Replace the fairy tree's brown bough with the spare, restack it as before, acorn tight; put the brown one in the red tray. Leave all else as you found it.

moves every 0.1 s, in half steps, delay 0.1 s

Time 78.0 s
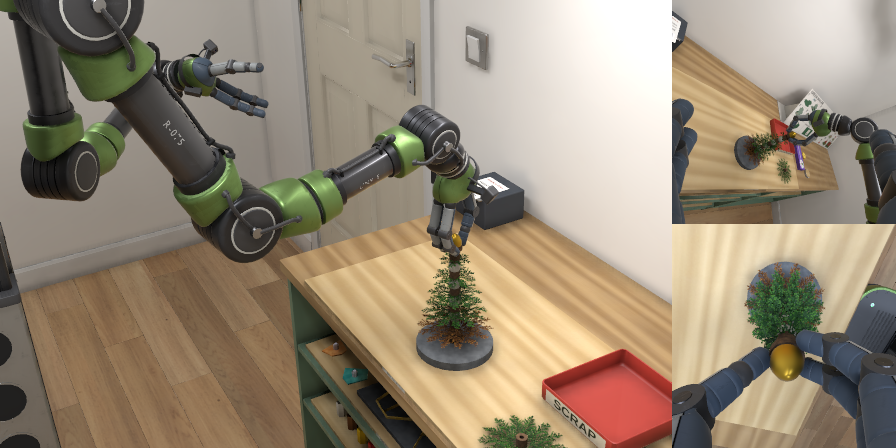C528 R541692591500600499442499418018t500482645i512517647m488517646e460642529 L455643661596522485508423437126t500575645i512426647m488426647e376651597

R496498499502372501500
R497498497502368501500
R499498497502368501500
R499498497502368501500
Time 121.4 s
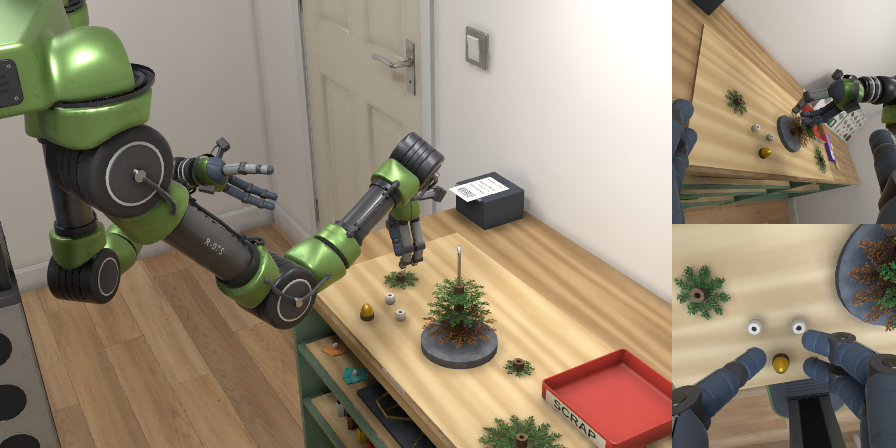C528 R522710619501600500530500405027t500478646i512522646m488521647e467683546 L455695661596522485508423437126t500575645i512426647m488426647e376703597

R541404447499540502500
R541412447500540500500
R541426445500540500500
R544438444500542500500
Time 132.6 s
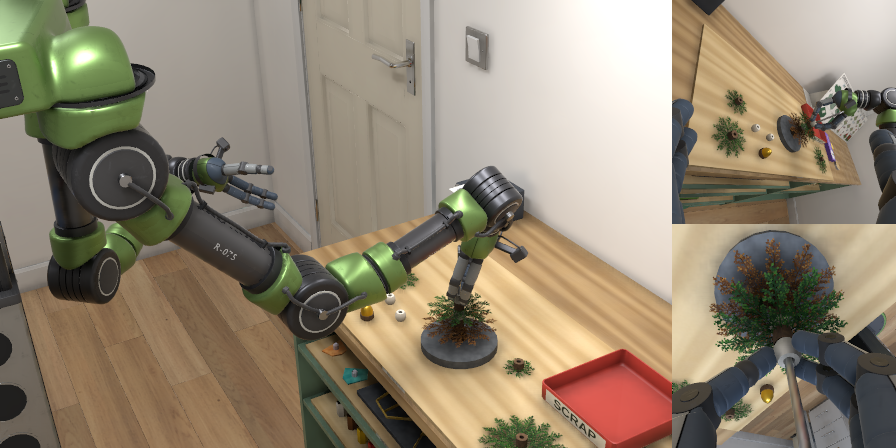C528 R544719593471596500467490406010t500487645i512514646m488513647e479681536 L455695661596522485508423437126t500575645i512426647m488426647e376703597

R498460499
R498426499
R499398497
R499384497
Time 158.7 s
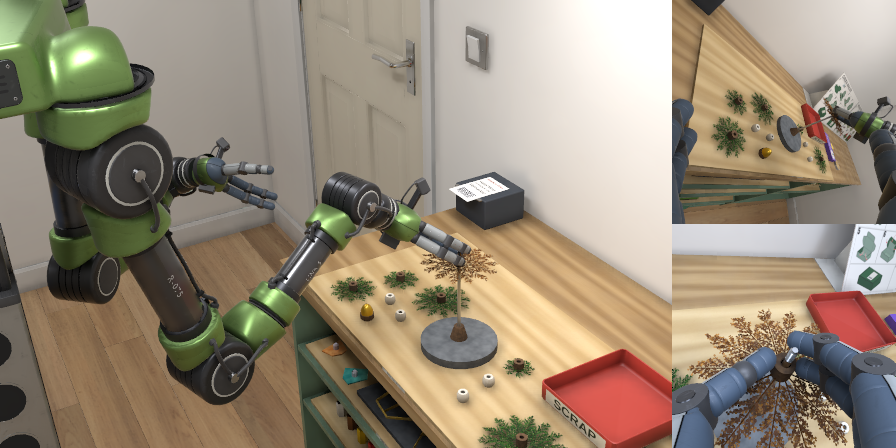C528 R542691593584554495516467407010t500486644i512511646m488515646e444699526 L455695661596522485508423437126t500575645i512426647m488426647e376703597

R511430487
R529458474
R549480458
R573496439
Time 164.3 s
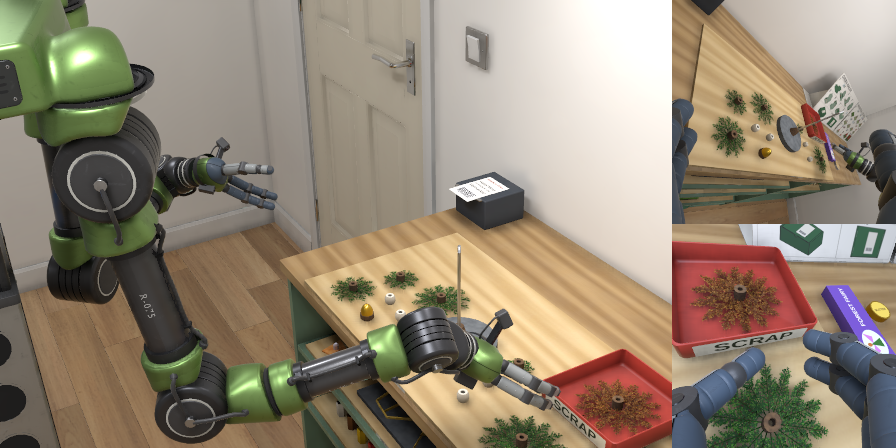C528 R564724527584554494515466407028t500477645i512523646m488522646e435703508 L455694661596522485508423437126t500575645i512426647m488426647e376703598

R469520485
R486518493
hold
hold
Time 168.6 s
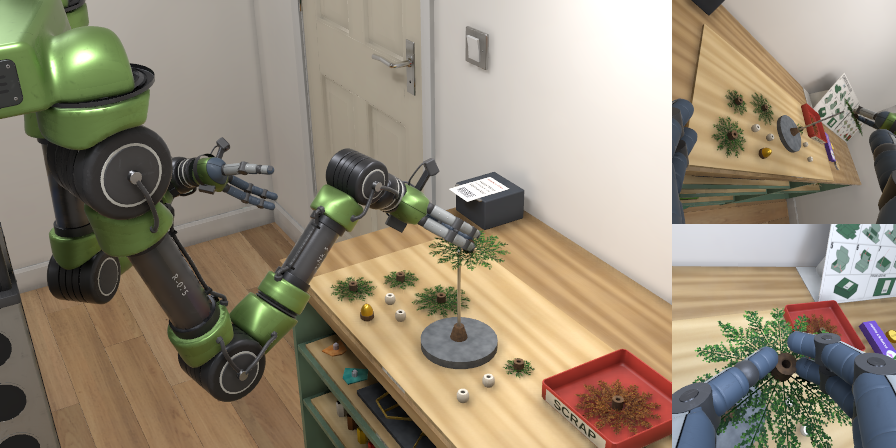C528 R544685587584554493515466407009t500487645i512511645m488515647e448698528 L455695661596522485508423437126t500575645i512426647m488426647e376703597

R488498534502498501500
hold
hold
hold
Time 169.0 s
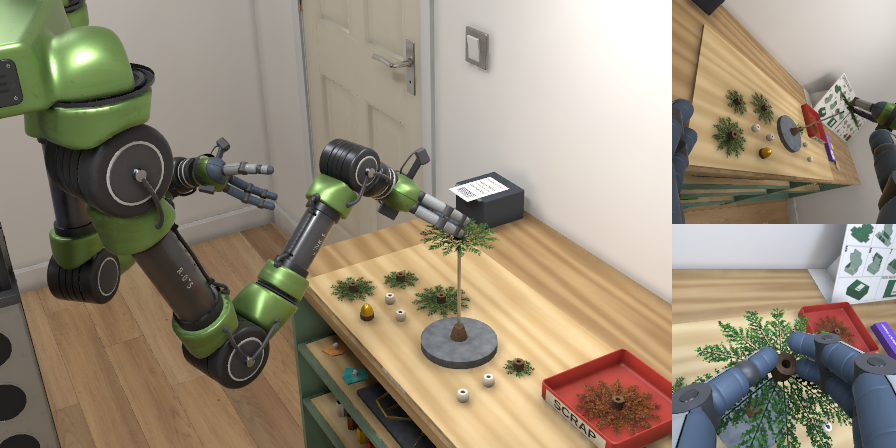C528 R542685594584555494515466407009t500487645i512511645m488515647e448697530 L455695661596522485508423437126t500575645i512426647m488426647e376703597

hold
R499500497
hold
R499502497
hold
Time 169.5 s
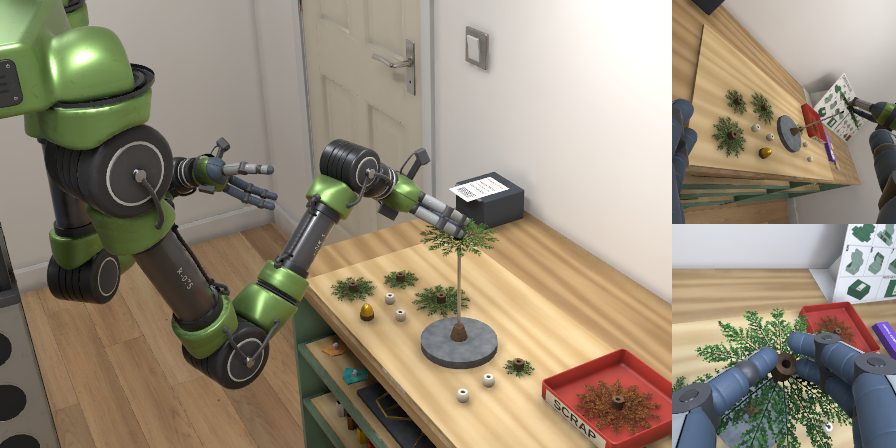C528 R542685593584555494516467407009t500487645i512511645m488515647e448698530 L455695661596522485508423437126t500575645i512426647m488426647e376703597

hold
R499498497
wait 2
R499508497
R499516496499500497500
R499524496
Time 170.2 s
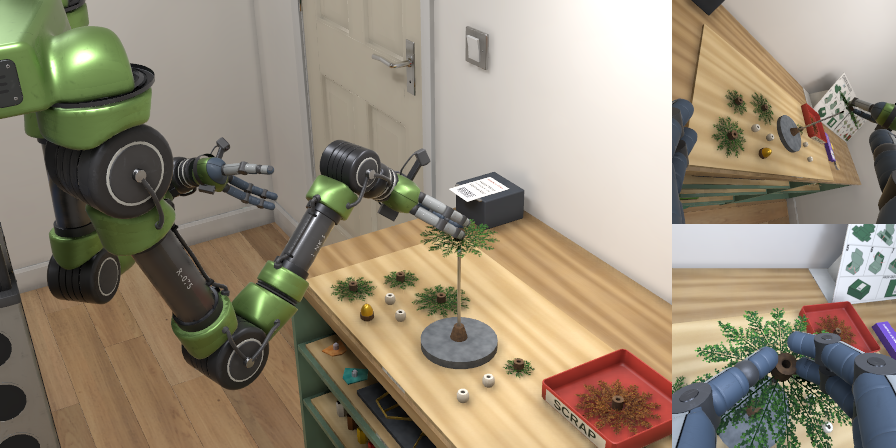C528 R542686593584555494516467407009t500487645i512511645m488515647e447698529 L455695661596522485508423437126t500575645i512426647m488426647e376703597

R499526497
R498544499
R498564499
R499586497
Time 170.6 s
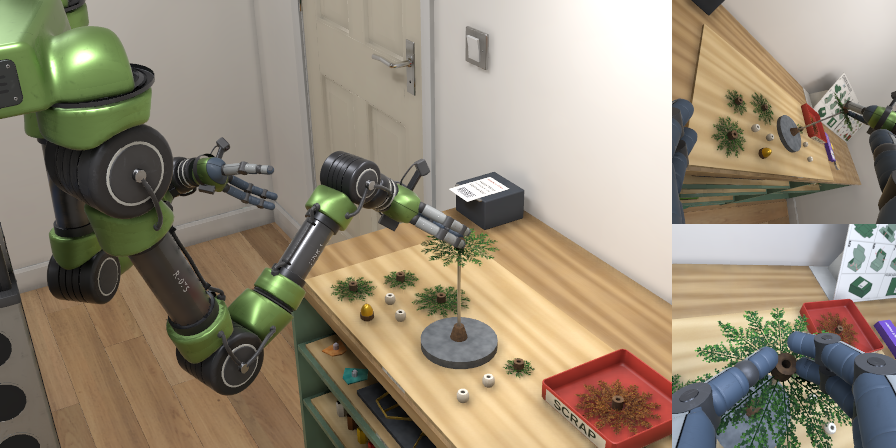C528 R542692593584554494515466407009t500487645i512511645m488515647e444699526 L455694661596522485508423437126t500575645i512426647m488426647e376703597

R499598497
R499606497500498500500
R497608497
R497604497
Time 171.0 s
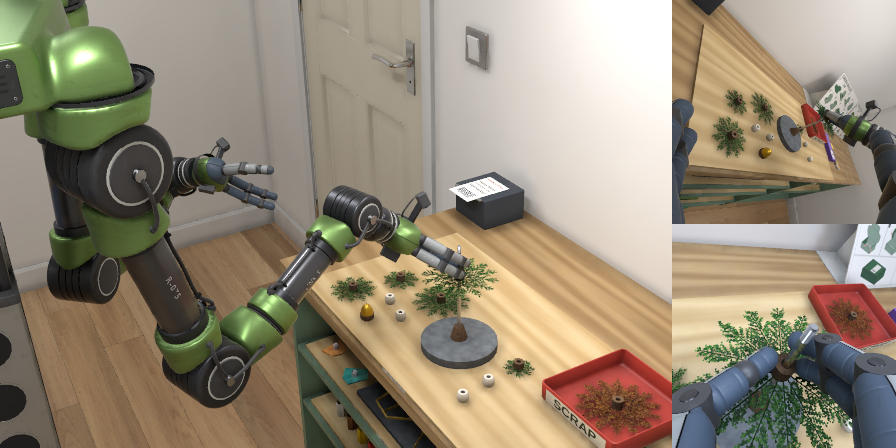C528 R542710593584554494515466407009t500487645i512512645m488515647e440701521 L455694661596522485508423437126t500575645i512426647m488426647e376703597

R497598497
R498580499
R498560499m500498499
R498534499t500501500m500499500
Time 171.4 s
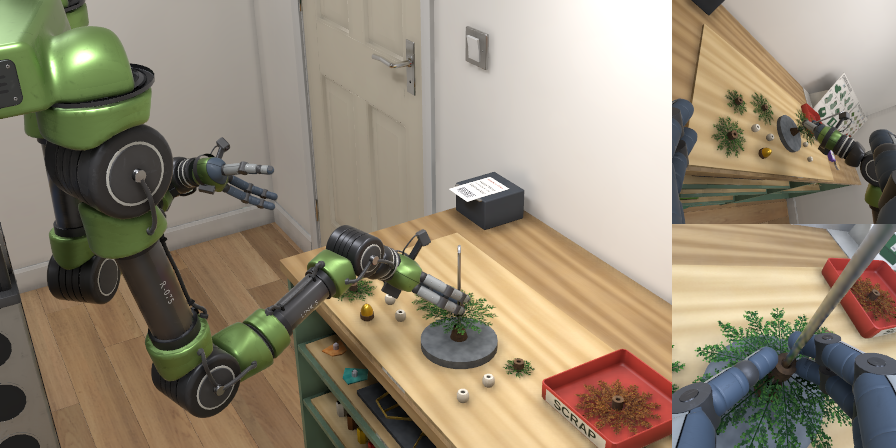C528 R542727593584554494516466407009t500487645i512512645m488515647e437702519 L455694661596522485508423437126t500575645i512426647m488426647e376703597

Rt500499500i500501500m500501500
Rt500498500i500502500m500502500
R499494497t500496500i500504500m500504500
Rt500495500i500505500m500505500
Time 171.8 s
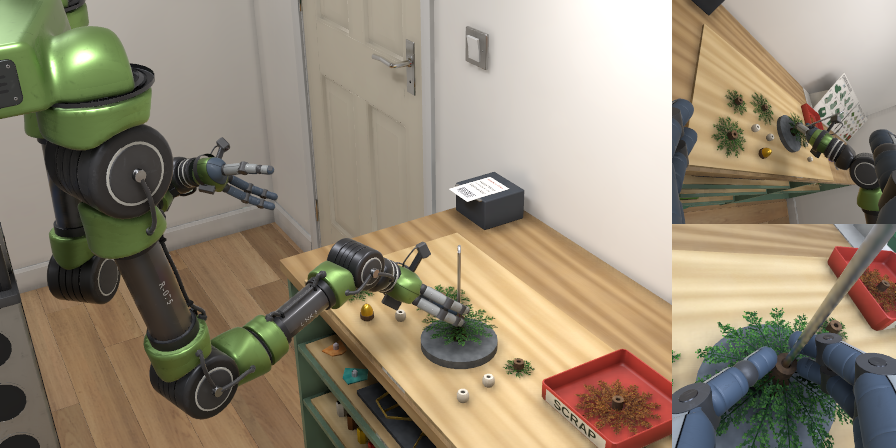C528 R542730593584554494516466407012t500485645i512513645m488517647e437702519 L455694661596522485508423437126t500575645i512426647m488426647e376703597

Rt500492500i500507501m500505500
Ri500507501
hold
hold
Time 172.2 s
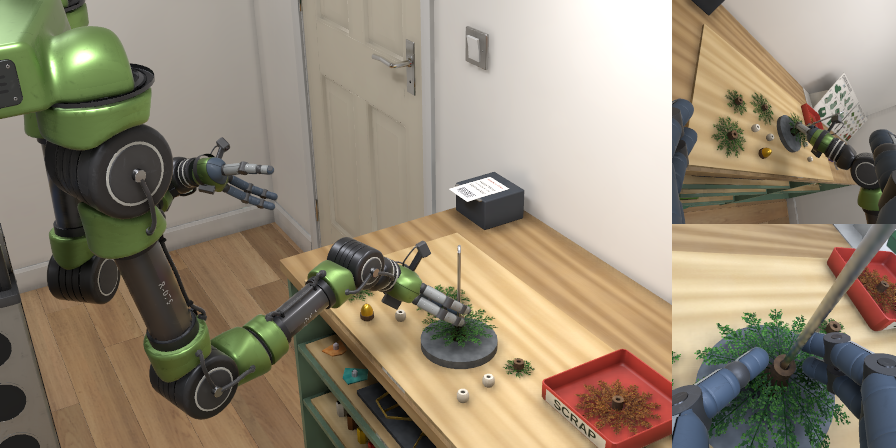C528 R542729593584554495516466407027t500477645i512520646m488522647e437702519 L455695661596522485508423437126t500575645i512426647m488426647e376703597

hold
hold
R498498499
R498496499
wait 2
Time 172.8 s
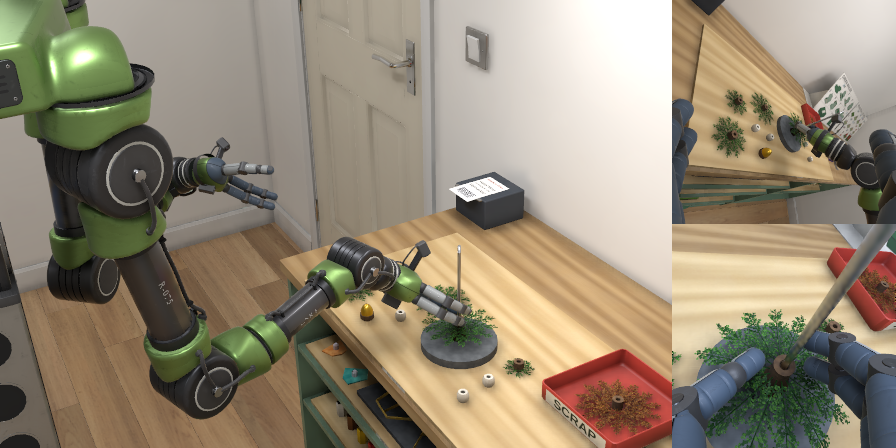C528 R542729593584554495516466407028t500477645i512522646m488522647e437702519 L455694661596522485508423437126t500575645i512426647m488426647e376703598

hold
R498470499t500499500i500501500m500501500
R498438499
R498400499
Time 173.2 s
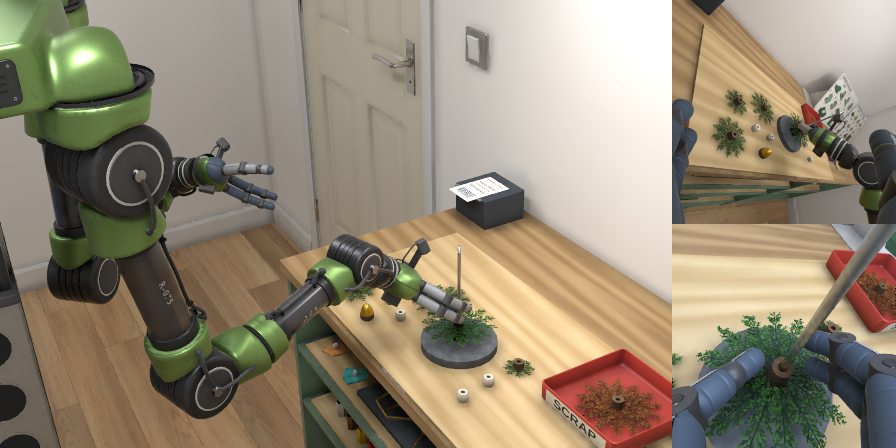C528 R542725593584554495516466407029t500476645i512522646m488523647e438702519 L455694661596522485508423437126t500575645i512426647m488426647e376703597

R499380497
R499370497
R501368498
R501382498
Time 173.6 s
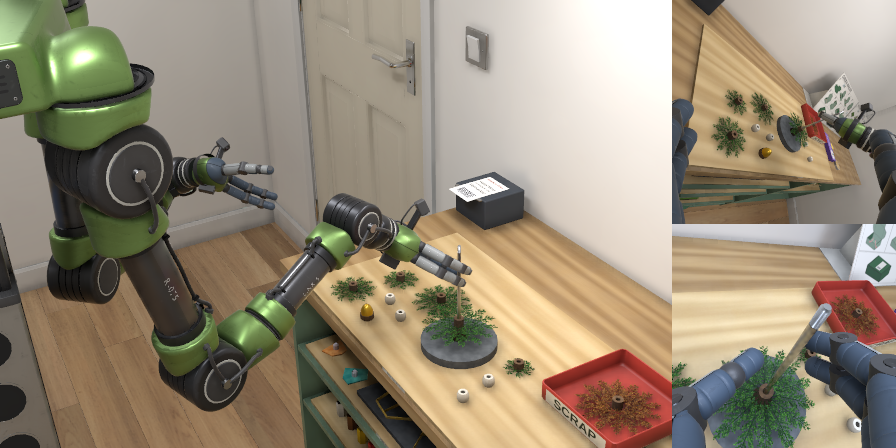C528 R542700593584554495516466407030t500476645i512522646m488523647e442700523 L455694661596522485508423437126t500575645i512426647m488426647e376703597

R501398496
R501424492502506505500
R503446486504512512500
R508466479507518522500
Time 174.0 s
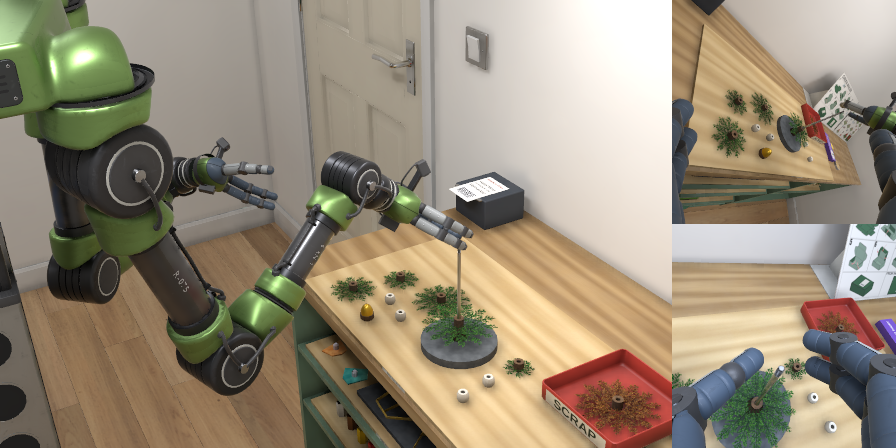C528 R543687592581558492514468406030t500476645i512522646m488523647e448698529 L455694661596522485508423437126t500575645i512426647m488426647e376703597

R511480476511522528500
R512488472514526533500
R513494471514528533500
R513496471513528535500
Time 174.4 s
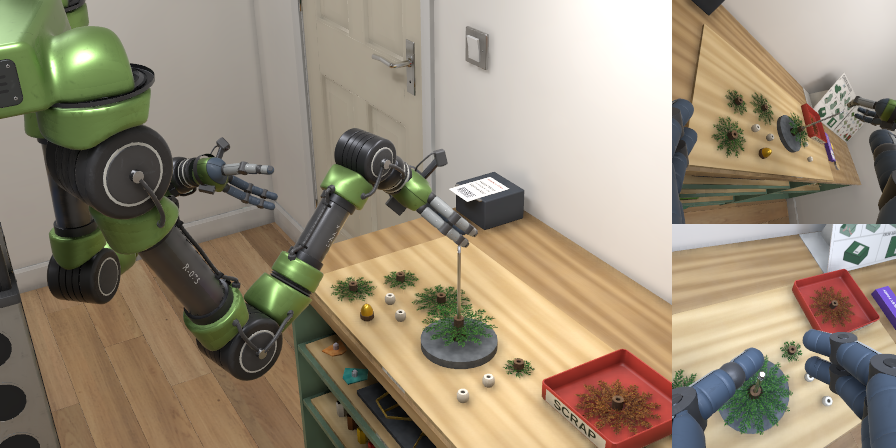C528 R544686588569571487505477403030t500476645i512522646m488523647e455694533 L455695661596522485508423437126t500575645i512426647m488426647e376703597

R513502471513528535500
R512506468513528535500
R512512468514528533500
R513518469514528533500
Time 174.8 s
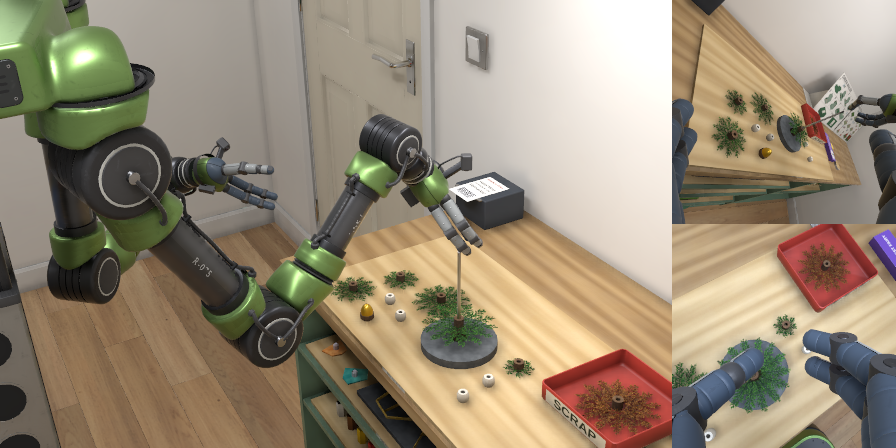C528 R546687582550585483492485401030t500476645i512522646m488523647e463691535 L455695661596522485508423437126t500575645i512426647m488426647e376703597

R513526469514526533500
R513540469514526533500
R513554469514526533500
R513564469516528533500
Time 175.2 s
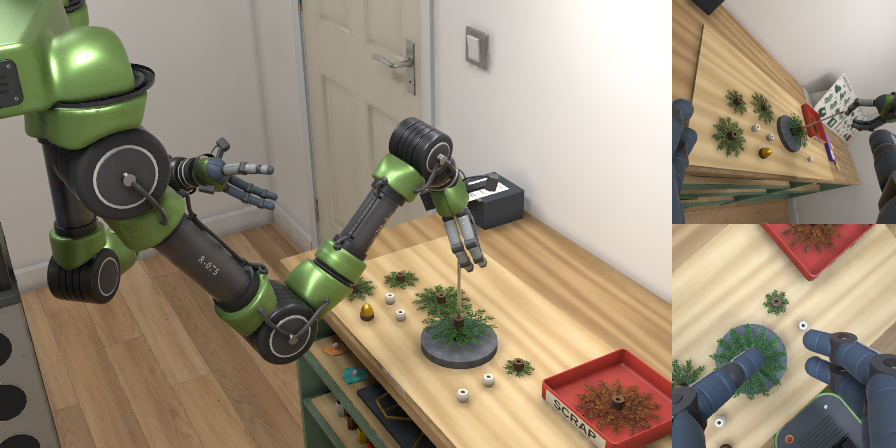C528 R548694577528595484478490403030t500476645i512522646m488523647e468689532 L455695661596522485508423437126t500575645i512426647m488426647e376703597

R513570469516528533500
R512576468514528533500
R512578468514526533500
R513578469514526533500
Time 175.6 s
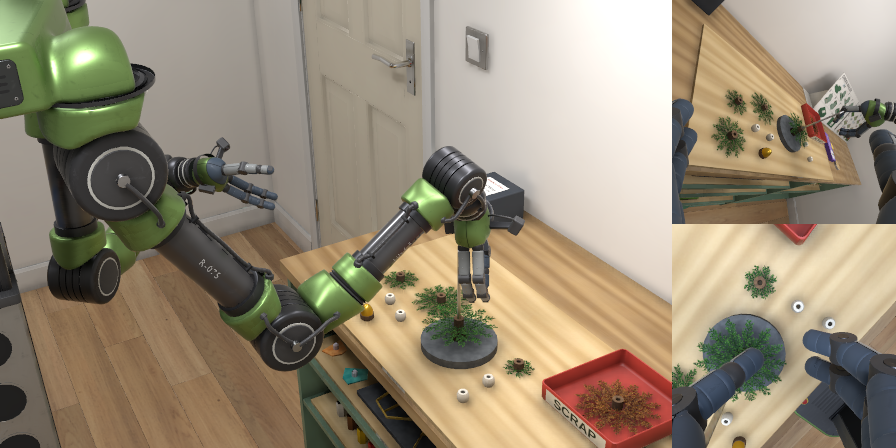C528 R550708572506599490464493407030t500476645i512522646m488523647e470689528 L455694661596522485508423437126t500575645i512426647m488426647e376703597

R513576469514528533500
R513576469514528533500
R512576468514526533500
R510568472512524530500
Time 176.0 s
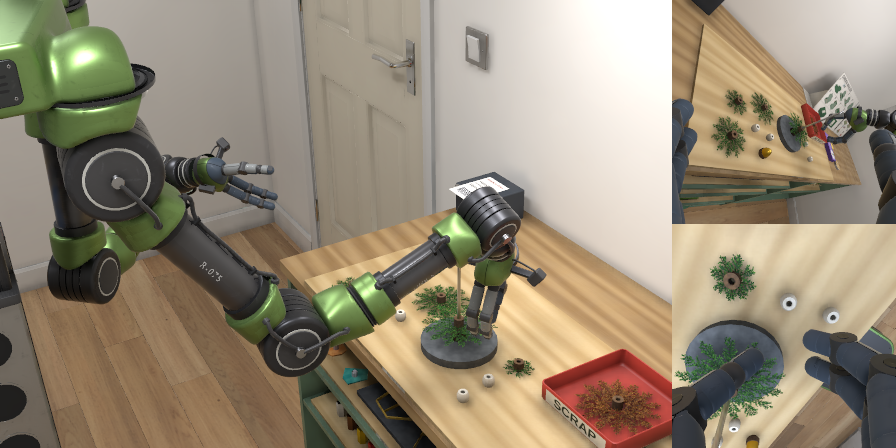C528 R552722567484599500450492414030t500476645i512522646m488523647e474688524 L455694661596522485508423437126t500575645i512426647m488426647e376703597

R509560476512522526500
R506552483507514515500
R502546490
R499530496502502501500
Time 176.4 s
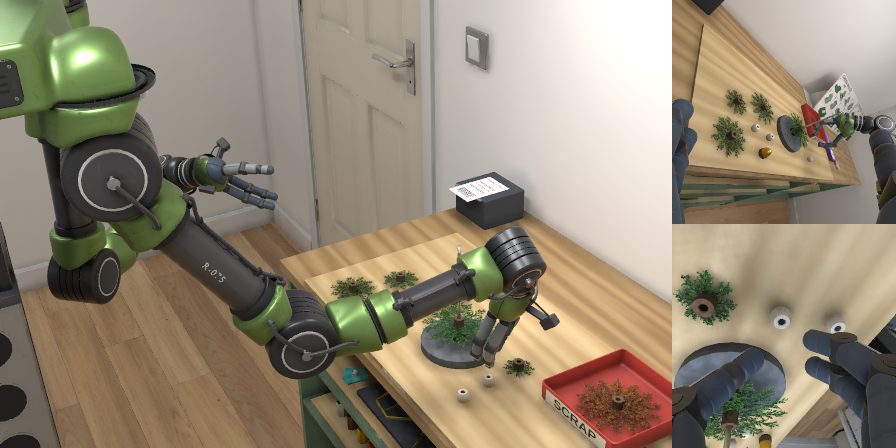C528 R553732564472596507443490419030t500476645i512522646m488523647e476687522 L455694661596522485508423437126t500575645i512426647m488426647e376703597

hold
hold
hold
R498518499
R496536499t500504500i500496500m500495499
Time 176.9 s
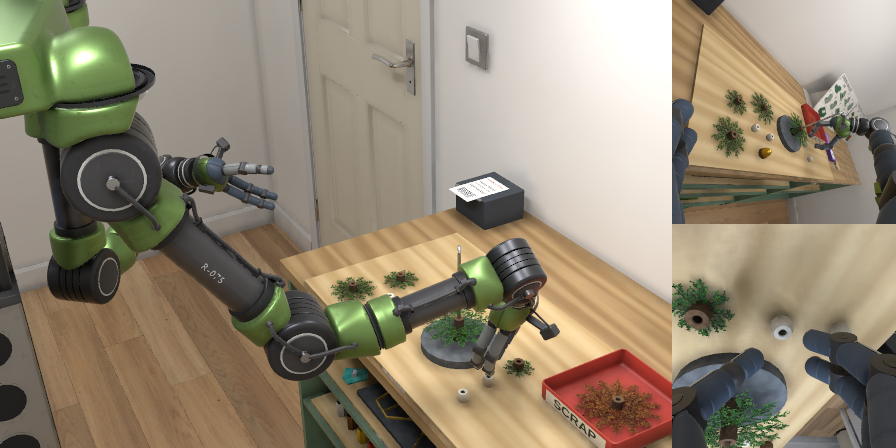C528 R554734563473596508442490419030t500476645i512522646m488523647e476687521 L455694661596522485508423437126t500575645i512426647m488426647e376703597

R496546499m500494499
R498542499t500504500i500496500m500494500
R498526499t500504500i500495500m500496500
R498512499t500504500m500496500
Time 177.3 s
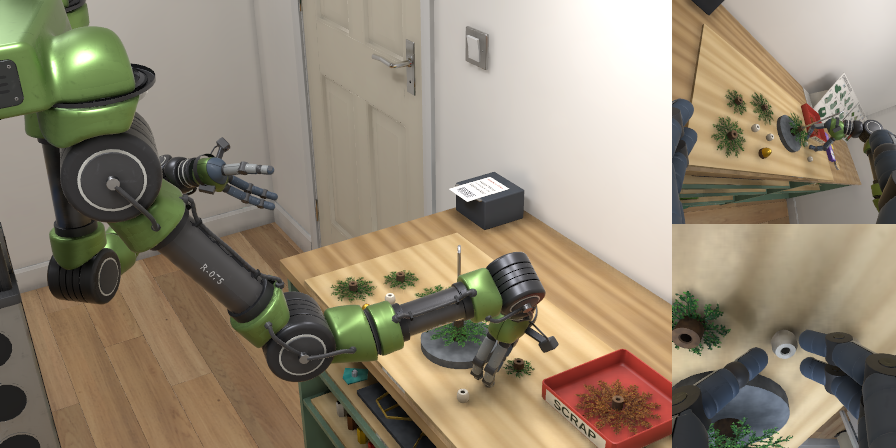C528 R553742563473596508443490419021t500480645i512519646m488518646e475688521 L455694661596522485508423437126t500575645i512426647m488426647e376703597

Rt500504500i500495500m500495500
Rt500504500i500495500
Rt500504500i500495500m500495500
Rt500499500i500495500m500495500
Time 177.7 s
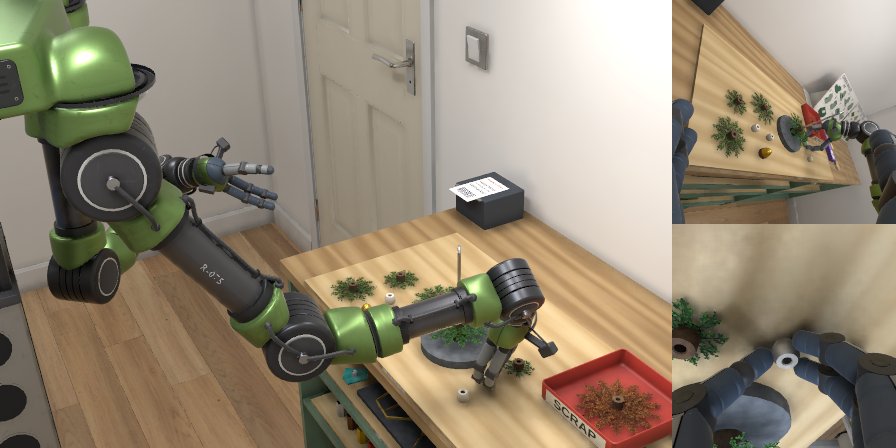C528 R553743563473596508443490419013t500484645i512514647m488514647e475688521 L455694661596522485508423437126t500575645i512426647m488426647e376703597

Rt500502499i500499499m500498499
R498496499t500506498i500497498m500497498
R498474499t500510496i500496497m500496497
R498446499i500495498m500495498
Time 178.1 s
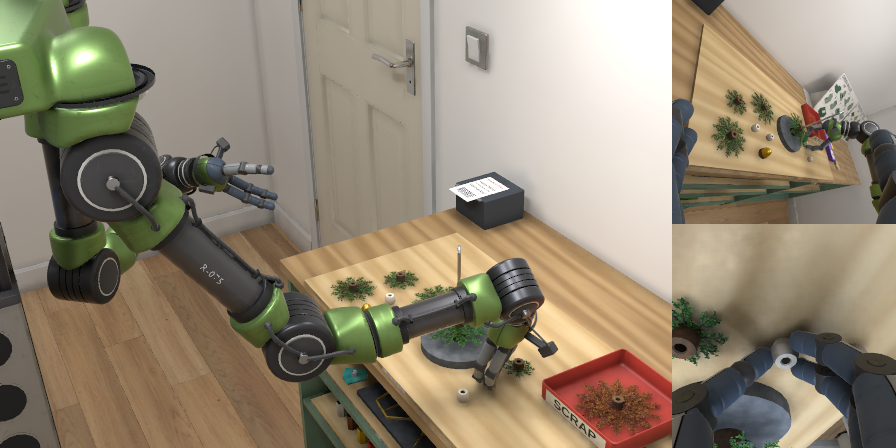C528 R553742563473596508442490419010t500485645i512513646m488512646e475688521 L455694661596522485508423437126t500575645i512426647m488426647e376703597

R497414503500498500500t500508497i500494498m500494498
R495394509t500507498i500493498
R493382514500496500500
R491378518500494500500
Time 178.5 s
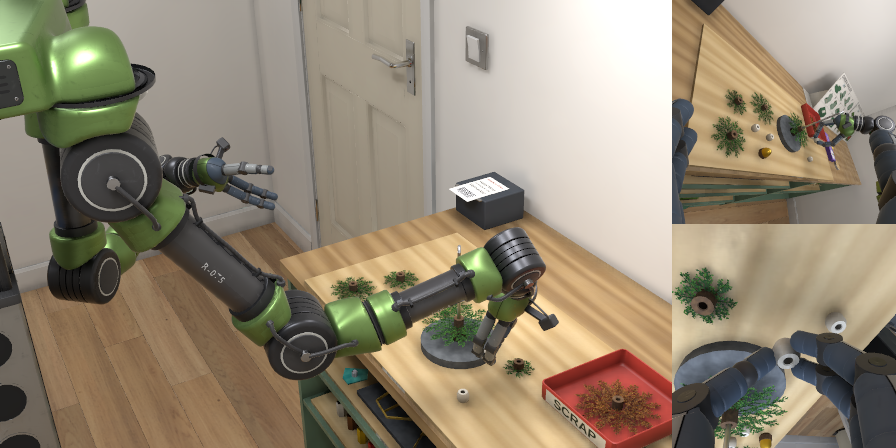C528 R553725565473596507443490418010t500486645i512513646m488512646e476687522 L455694661596522485508423437126t500575645i512426647m488426647e376703597

R488378521500494500500
R487378525499494502500
R483384534499494502500
R479390546499490502500
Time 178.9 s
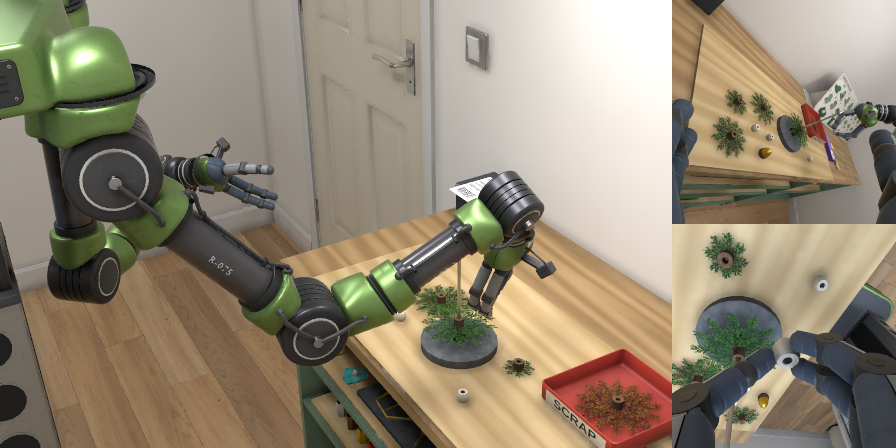C528 R550701570473596506447490416010t500486645i512513646m488512646e481682526 L455694661596522485508423437126t500575645i512426647m488426647e376703597

R470404564500484500500
R465420579500478500500
R462442588500474500500
R462462588499474502500
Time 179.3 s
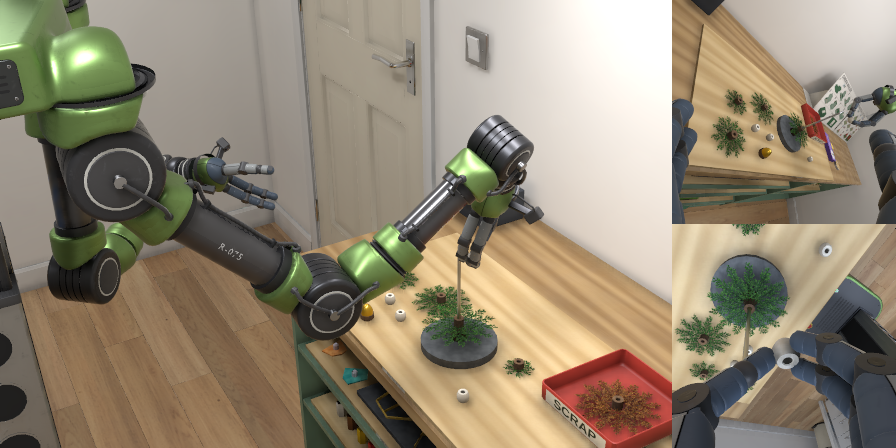C528 R546688582472596503457490410010t500486645i512513646m488512646e485676534 L455694661596522485508423437126t500575645i512426647m488426647e376703597

R467480573499478502500
R475492552500486500500
R486496527502492501500
R492500510
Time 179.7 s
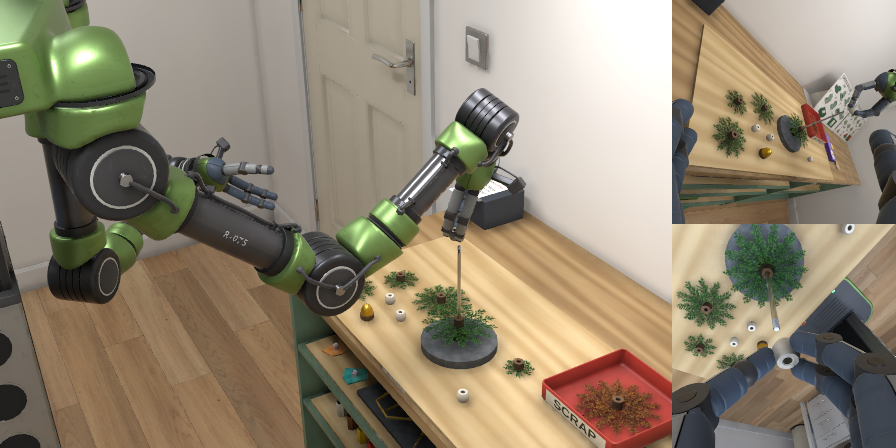C528 R541686594472596499467489406010t500486645i512513646m488512646e485673541 L455695661596522485508423437126t500575645i512426647m488426647e376703597

hold
hold
hold
R508506495
R516512491
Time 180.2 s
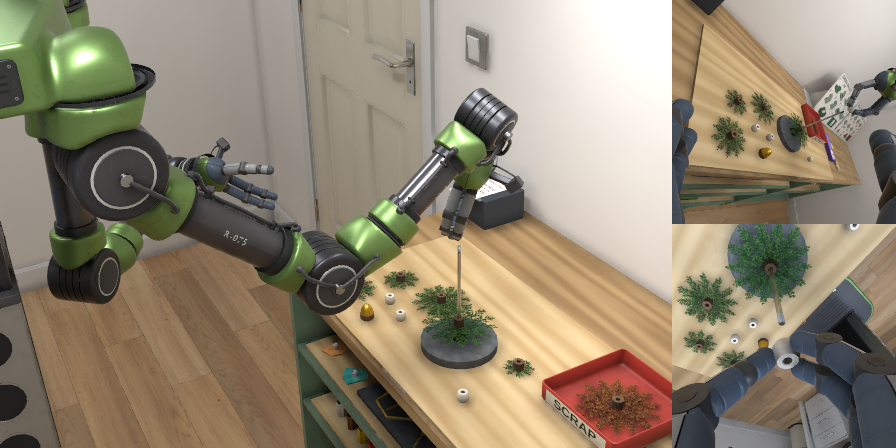C528 R541686594471596500467490406010t500486645i512513646m488512646e485673540 L455694661596522485508423437126t500575645i512426647m488426647e376703597

R516518491
R511522493
R503528497
R499540497
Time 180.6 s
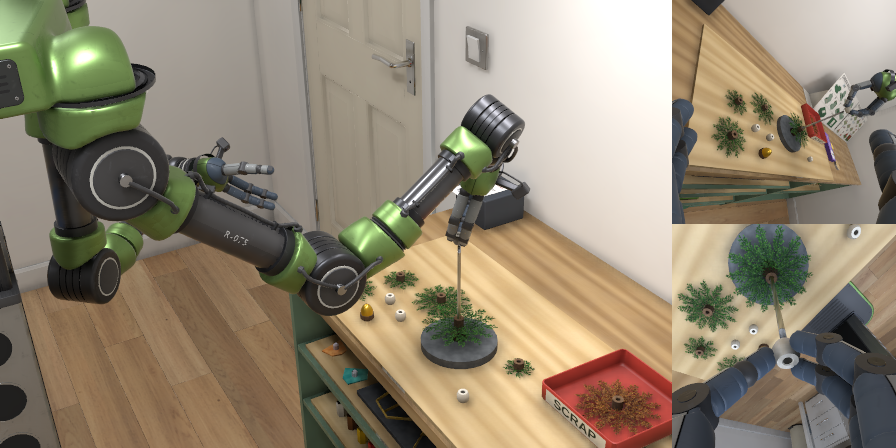C528 R544690593471596500467490406010t500486645i512513646m488512646e486673539 L455694661596522485508423437126t500575645i512426647m488426647e376703597

R496564499
R498586499501500498500
R499602497
R499608497
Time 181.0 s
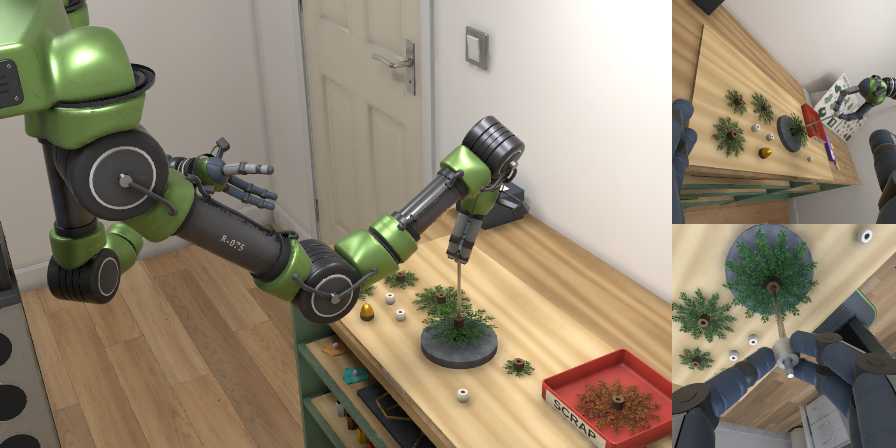C528 R544702593471596499467490406010t500486645i512513646m488512646e482678538 L455694661596522485508423437126t500575645i512426647m488426647e376703597

R499606497
R498598499
R498582499
R498560499t500505498i500495498m500496499
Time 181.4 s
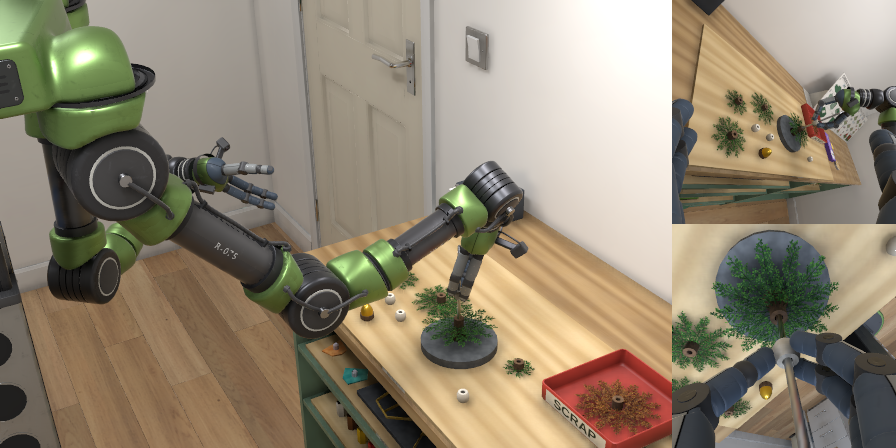C528 R544721593471596499467490406009t500486645i512513646m488512646e479681536 L455694661596522485508423437126t500575645i512426647m488426647e376703597

R499534497t500502499i500498499m500499499
R499516497t500499500i500501500m500501500
Rt500498500i500502500m500502500
Rt500497500i500503500m500503500
